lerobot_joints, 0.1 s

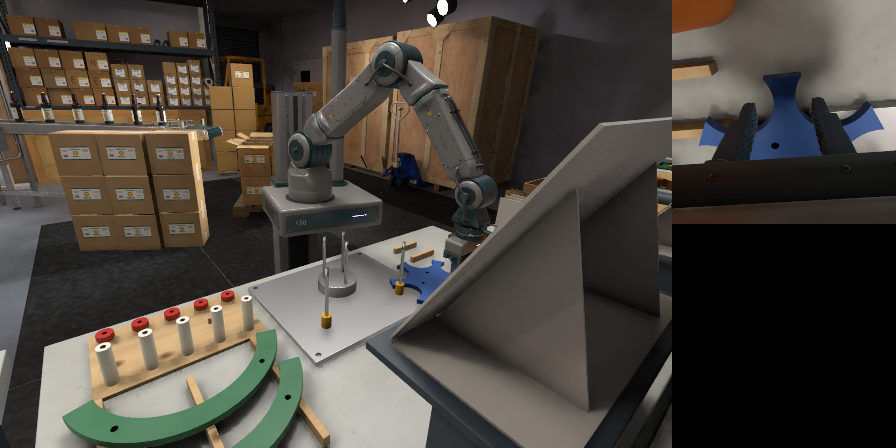R joints -25 48 -3 96 7 36 5, 560 221 55, -1 4 -100, 22 -97 -4, 48. Torso joints 563. Base. Camera 1098 -338 470, -86 36 -36, 38 93 2
{"j1.pos": -24.8, "j2.pos": 47.6, "j3.pos": -2.5, "j4.pos": 96.0, "j5.pos": 6.6, "j6.pos": 36.2, "j7.pos": 5.0, "grip.pos": 43, "t1.pos": 562.5, "forward.pos": 0.0, "left.pos": 0.0, "turn_left.pos": 0.0}

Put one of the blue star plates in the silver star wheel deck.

{"j1.pos": -24.7, "j2.pos": 47.9, "j3.pos": -2.2, "j4.pos": 96.6, "j5.pos": 6.5, "j6.pos": 34.2, "j7.pos": 4.3, "grip.pos": 43, "t1.pos": 562.6, "forward.pos": -0.1, "left.pos": 0.0, "turn_left.pos": 0.0}
